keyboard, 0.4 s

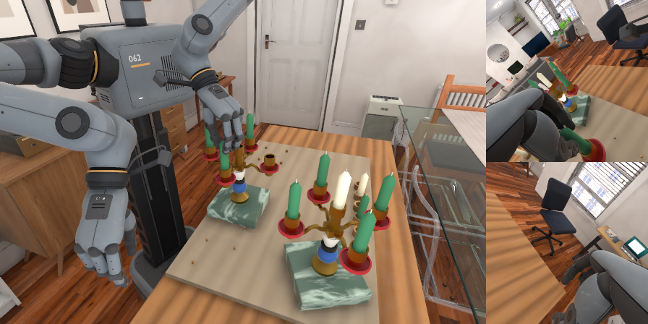R -209 385 290, 0 100 1, 0 1 -100, 28, tips 16 16 123, 26 76 125, 6 43 75, -13 40 67. L -49 288 537, 4 100 -6, -74 7 67, 15, tips 16 -29 123, 25 -61 125, 6 -61 125, -14 -43 56. Base. Camera 567, -1 53 85, 100 1 0

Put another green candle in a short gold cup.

R> x1 L> d2 r1 w1 z25 thumb 0 15 0 index 2 -18 -1 middle 0 -16 0 ring 0 3 5
